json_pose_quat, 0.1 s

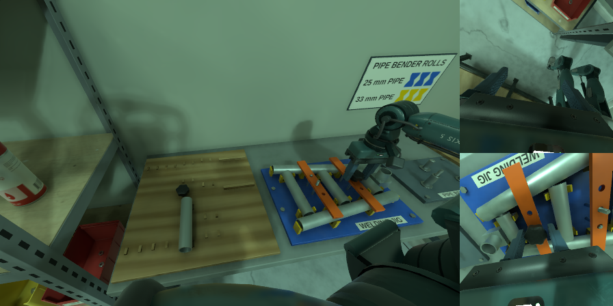R 295 -546 80, 0 0 -100, 36 93 0, 46. L 201 421 175, 0 0 -100, 8 -100 0, 110. Base. Head -24 40. Camera 107 -34 490, 70 -31 -64, -41 -91 0
{"right": {"position": [0.295, -0.546, 0.080], "rotation": [0.001, 0.183, 0.983, -0.002], "gripper": 0.046}, "left": {"position": [0.201, 0.421, 0.175], "rotation": [0.002, -0.999, -0.041, 0.000], "gripper": 0.110}, "base": [0.000, 0.000, 0.000], "head": [-0.417, 0.698]}

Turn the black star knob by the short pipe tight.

{"right": {"position": [0.294, -0.547, 0.080], "rotation": [0.002, 0.152, 0.988, -0.002], "gripper": 0.035}}
